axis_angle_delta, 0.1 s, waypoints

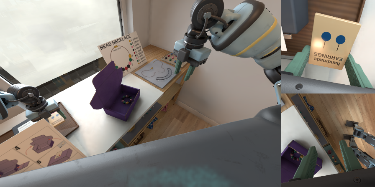R 408 -261 1151, -1 -1 -100, -94 -35 1, 43. L 455 377 905, -11 -4 -99, 48 -88 -2, 65. Base. Head -13 49. Camera 114 -17 1421, 64 -14 -76, -22 -98 0

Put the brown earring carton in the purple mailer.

right position: -0.1 0.0 0.1
left position: 0.2 -1.0 5.7; rotation: 0.10 -0.99 -0.10 0.1; gripper: 5.6
base: 0.0 -0.1 0.0
head: -0.3 -0.4
